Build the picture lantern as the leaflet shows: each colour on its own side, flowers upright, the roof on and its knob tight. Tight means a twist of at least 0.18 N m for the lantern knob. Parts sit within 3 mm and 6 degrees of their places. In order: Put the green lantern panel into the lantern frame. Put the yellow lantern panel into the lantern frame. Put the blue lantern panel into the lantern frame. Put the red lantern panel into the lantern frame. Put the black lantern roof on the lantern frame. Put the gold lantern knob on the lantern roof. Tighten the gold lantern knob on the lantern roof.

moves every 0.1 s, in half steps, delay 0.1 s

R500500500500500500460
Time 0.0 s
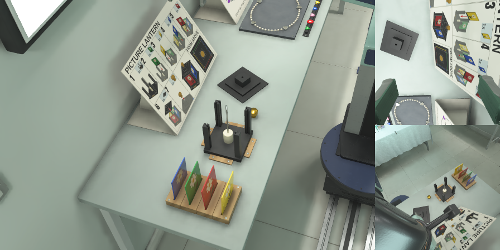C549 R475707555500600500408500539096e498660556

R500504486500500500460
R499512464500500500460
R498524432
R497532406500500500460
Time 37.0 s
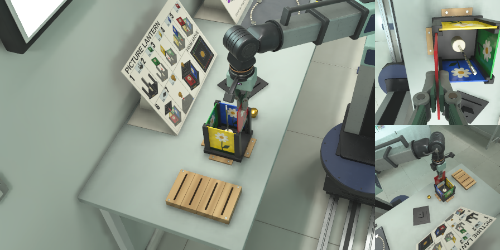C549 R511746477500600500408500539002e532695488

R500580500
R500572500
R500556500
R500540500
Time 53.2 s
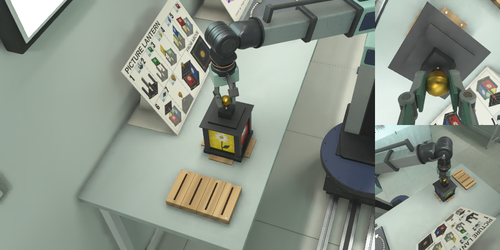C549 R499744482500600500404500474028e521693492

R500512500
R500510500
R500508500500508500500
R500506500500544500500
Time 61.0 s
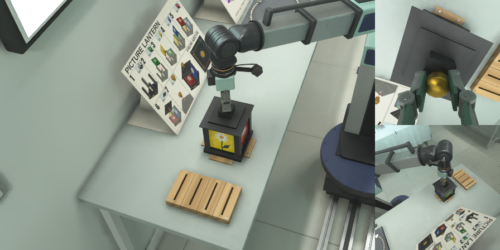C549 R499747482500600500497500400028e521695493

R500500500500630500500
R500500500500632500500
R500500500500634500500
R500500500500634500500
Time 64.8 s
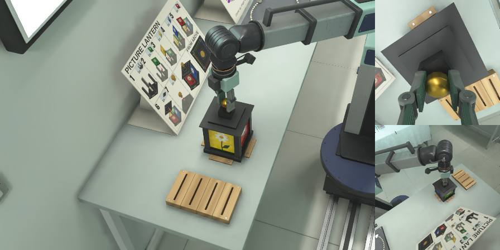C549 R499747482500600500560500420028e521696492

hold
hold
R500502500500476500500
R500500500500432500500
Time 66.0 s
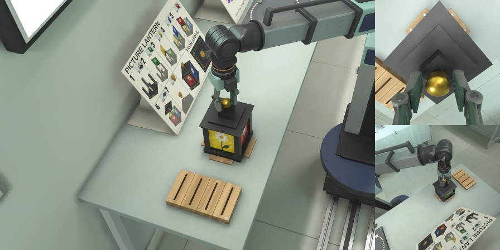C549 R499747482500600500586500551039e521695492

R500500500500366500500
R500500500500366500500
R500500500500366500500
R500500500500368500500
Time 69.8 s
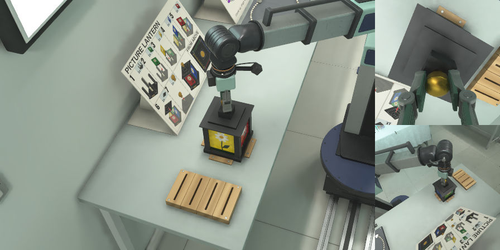C549 R499747482500600500512500401028e521695492

R500500500500546500500
R500500500500590500500
R500500500500620500500
R500500500500630500500
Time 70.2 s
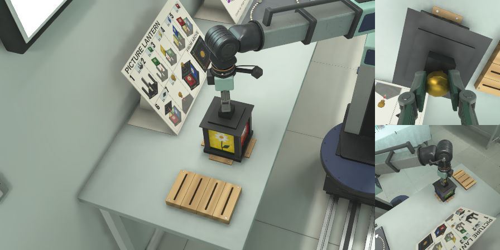C549 R499747482500600500488500401028e521695492

R500500500500632500500
R500500500500632500500
R500500500500632500500
R500500500500634500500
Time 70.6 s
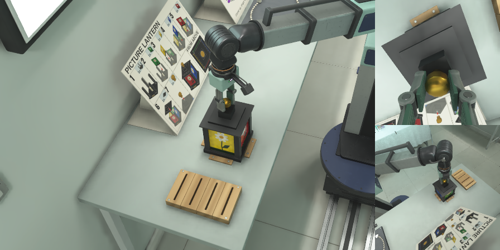C549 R499747482500600500420500440028e521695493

R500500500500634500500
R500500500500634500500
R500500498500632500500
R500500498500632500500
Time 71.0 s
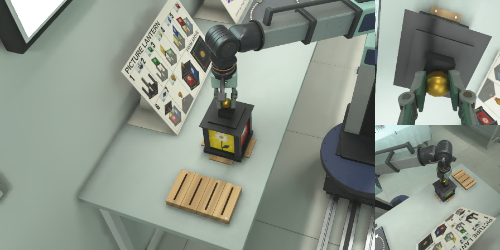C549 R500747482500600500402500518028e521695493

R498500500500632500500
R498500500500634500500
R498500500500634500500
R500500500500634500500
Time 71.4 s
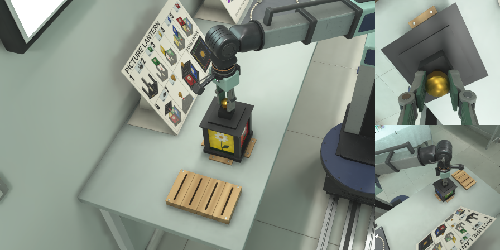C549 R499747482500600500446500584028e521695493

R500500500500632500500
R500500500500632500500
R500500500500634500500
R500500502500634500500
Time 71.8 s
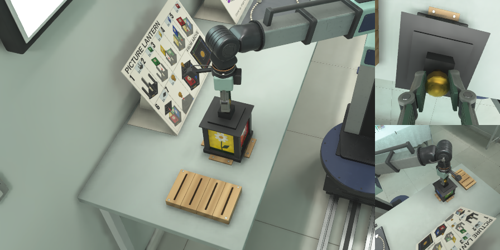C549 R499747482500600500525500597028e522696493

R500500502500634500500
R500500502500632500500
R500500502500632500500
R500500500500634500500
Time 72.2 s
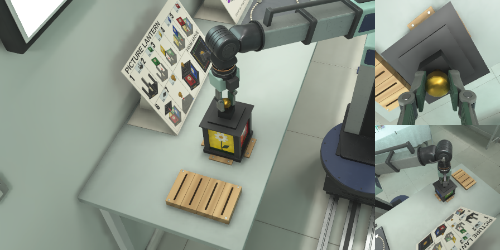C549 R499747482500600500588500547028e521696492

R500500500500634500500
R500500500500634500500
R500500500500632500500
R500498500500626500500
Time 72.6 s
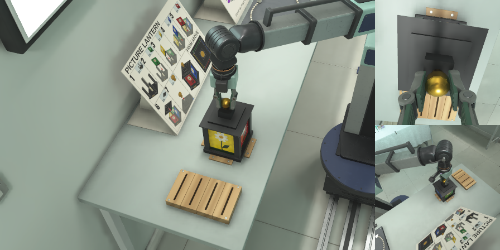C549 R499747482500600500595500467028e521696492

R500498500500588500500
hold
hold
R502498500500502500500
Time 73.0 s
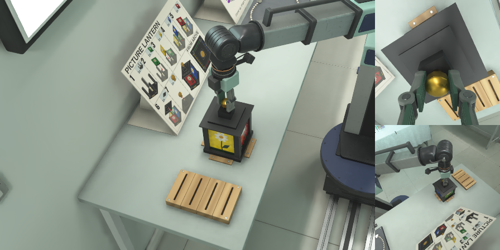C549 R499747482500600500561500421028e521696492

hold
R502498500500500500511
hold
hold
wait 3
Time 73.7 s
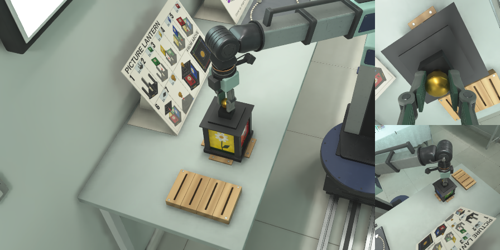C549 R499747482500600500560500420028e521696492

hold
hold
R498502500500492500500
R498500500500454500500
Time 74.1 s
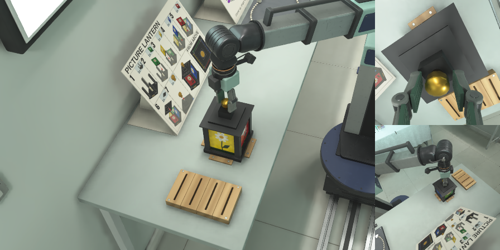C549 R500747482500600500560500420039e521695492

R500500500500412500500
R500500500500382500500
R500500500500370500500
R500500500500368500500
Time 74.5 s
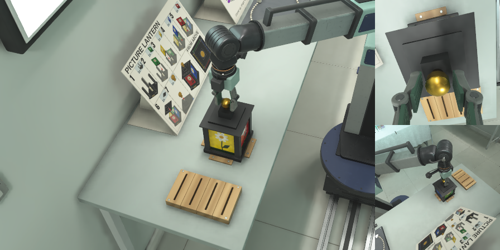C549 R499747482500600500588500453039e521695492

R500500500500366500500
R500500500500366500500
R500500500500366500500
R500500500500368500500
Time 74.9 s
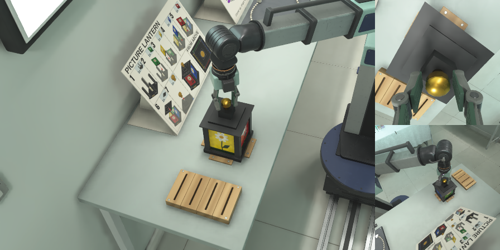C549 R499747482500600500594500533039e522695492

R500500500500368500500
R500500500500368500500
R500500500500366500500
R500500500500366500500
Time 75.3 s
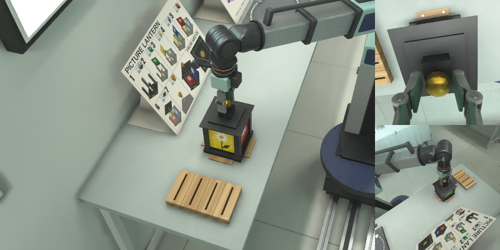C549 R499747482500600500541500591039e522695493

R500500500500368500500
R500500500502368500500
R500500500502368500500
R500500500500366500500
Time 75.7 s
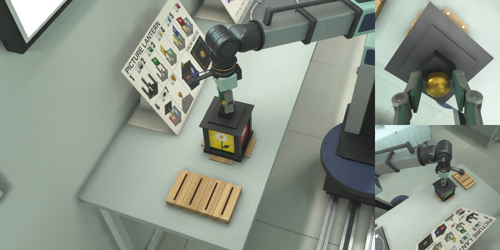C549 R499747482500600500461500592039e521695493

R500500500500366500500
R500500500500368500500
R500500500500368500500
R500500500500368500500
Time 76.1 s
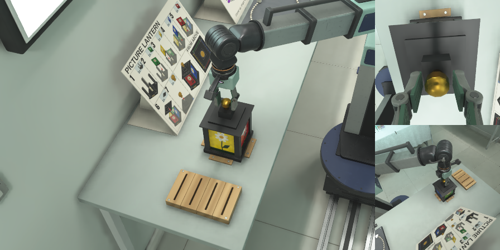C549 R499747482500600500406500533039e521695493

R500500500500366500500
R500500500500366500500
R500500500500366500500
R500500500500368500500
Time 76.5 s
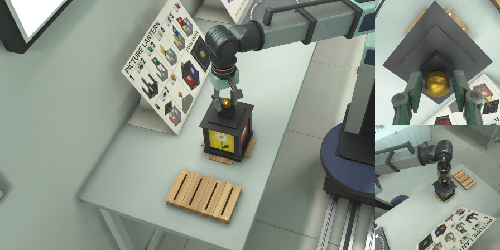C549 R499747482500600500411500454039e521695493

R500500500500368500500
R500500500500368500500
R500500500500374500500
R500500500500412500500
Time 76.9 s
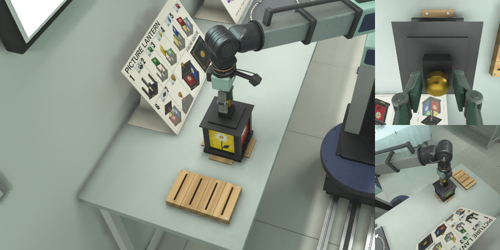C549 R499747482500600500474500404039e521695492

hold
hold
R500500500500498500500
hold
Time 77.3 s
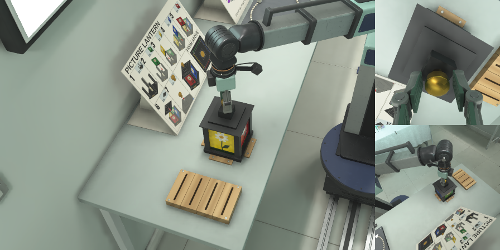C549 R499747482500600500512500401039e521695492

hold
R500500500500500500483
hold
hold
hold
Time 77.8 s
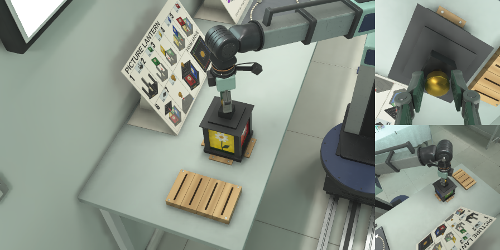C549 R499747482500600500512500401029e521695492

R500500500500508500500
R500500500500546500492
R500500500500590500500
R500500500500620502500
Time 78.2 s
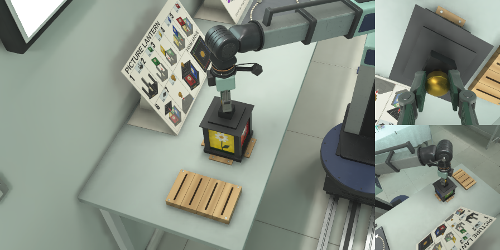C549 R499747482500600500504500400028e521695492

R500500500500630502500
R500500500500632500500
R500500500500632500500
R500500500500634500500
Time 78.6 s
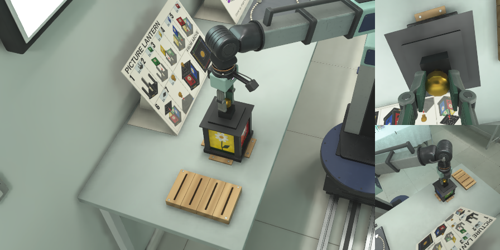C549 R499747482500600500434500425028e521695492

R500500500500634500500
R500500500500634500500
R500500500500632500500
R498500500500632500500
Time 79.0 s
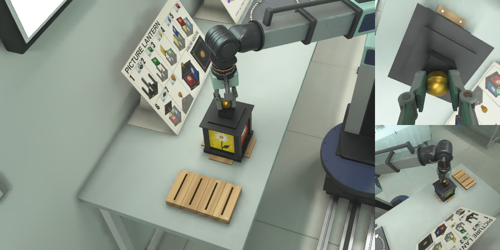C549 R500747482500600500400500498028e521695493

R498500500500632500500
R498500500500634500500
R500500500500634500500
R500500500500634500500
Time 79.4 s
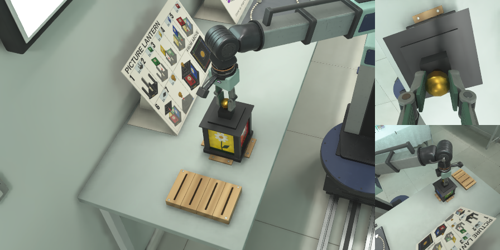C549 R499747482500600500430500571028e521695493

R500500500500632500500
R500500500500632500500
R500500500500634500500
R500500500500634500500
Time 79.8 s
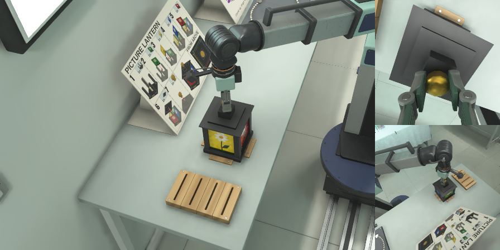C549 R499747482500600500505500600028e521695493

R500500500500634500500
R500500500500632500500
R500500502500632500500
R500500502500634500500
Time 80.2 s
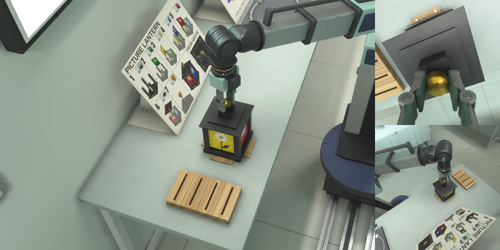C549 R499747482500600500577500564028e521696493

R500500502500634500500
R500500502500634500500
R500500500500632500500
R500500500500632500500
